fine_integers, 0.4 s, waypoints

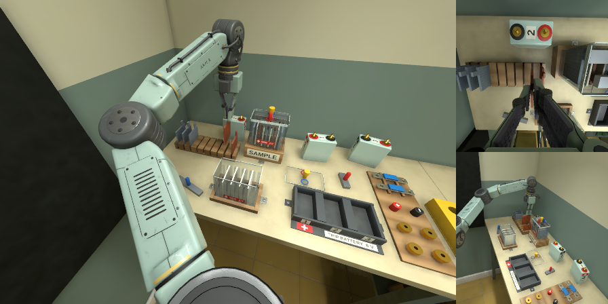R 799 -22 184, 0 0 -100, -33 -95 0, 5. Base. Head -2 42. Camera 240 -3 497, 74 -3 -67, -3 -100 0
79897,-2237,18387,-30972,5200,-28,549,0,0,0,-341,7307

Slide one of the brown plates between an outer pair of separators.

76899,-2135,24387,-31405,-812,120,0,15,-9,6,-281,7306
